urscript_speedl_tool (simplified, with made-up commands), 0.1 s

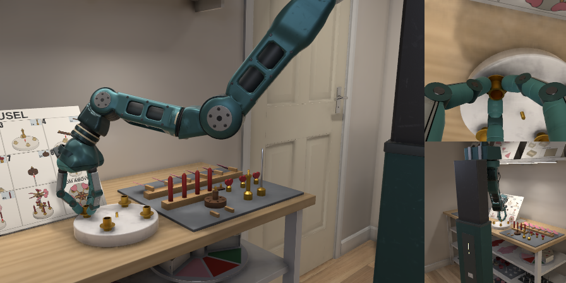R -290 308 815, 4 100 0, 92 -4 39, 16, tips 0 -14 151, 15 9 152, -15 8 153. Base. Camera 1162, 0 18 98, 100 0 0

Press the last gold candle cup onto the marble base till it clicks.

speedl(in_tool([0.000, 0.000, 0.000, 0.00, 0.00, 0.00]), a=5)
rq_move(193)
set_thumb([0.000, -0.024, 0.007])
set_index([0.022, 0.011, 0.007])
set_middle([-0.024, 0.012, 0.008])
set_base([0.000, 0.000, 0.00])
